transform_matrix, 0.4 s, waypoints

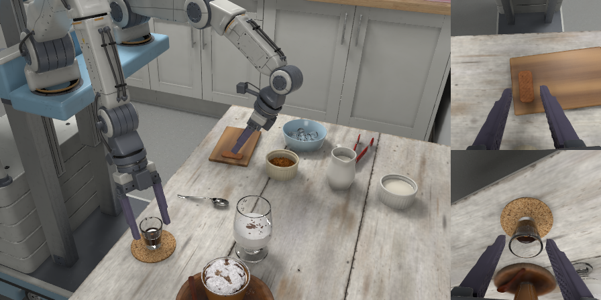R 664 -397 62, 30 -16 -94, 48 88 0, 63. L 721 -15 57, -49 -3 -87, -6 100 0, 43. Camera 1071 -975 719, -31 77 -56, 93 38 0
right matrix: -0.822 0.483 0.302 0.664 0.454 0.876 -0.164 -0.397 -0.343 0.002 -0.939 0.062; gripper: 0.063
left matrix: -0.872 -0.065 -0.486 0.721 -0.058 0.998 -0.029 -0.015 0.487 0.003 -0.874 0.057; gripper: 0.043

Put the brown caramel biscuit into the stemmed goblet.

right matrix: -0.823 0.482 0.301 0.664 0.454 0.876 -0.163 -0.397 -0.342 0.002 -0.940 0.092; gripper: 0.072
left matrix: -0.876 -0.067 -0.478 0.721 -0.060 0.998 -0.029 -0.015 0.478 0.003 -0.878 0.031; gripper: 0.040
